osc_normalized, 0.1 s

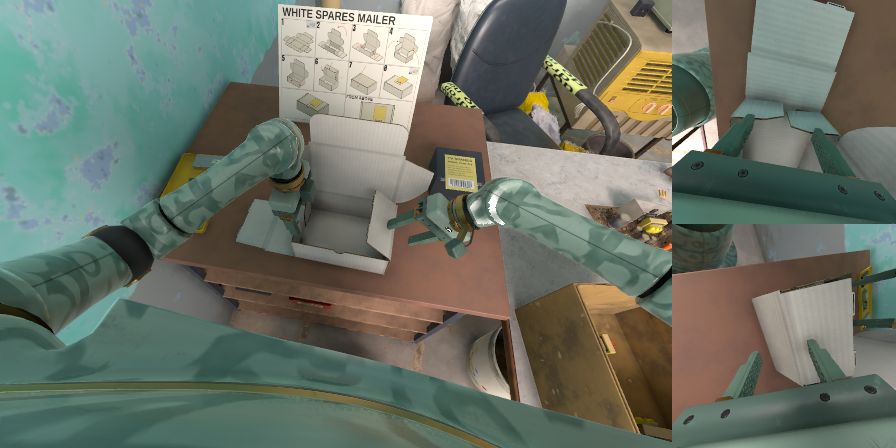R 437 -60 79, -1 66 -75, 1 75 66, 64. L 428 172 83, 4 -7 -100, 100 0 4, 80. Base. Head 13 59. Camera 113 14 613, 50 12 -86, 23 -97 0

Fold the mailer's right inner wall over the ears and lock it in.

[-0.003, 0.076, -0.016, -0.180, 0.002, 0.000, -0.16, 0.000, 0.000, 0.000, 0.000, 0.000, 0.000, -0.46, 0.000, 0.000, 0.000, 0.000, 0.000]
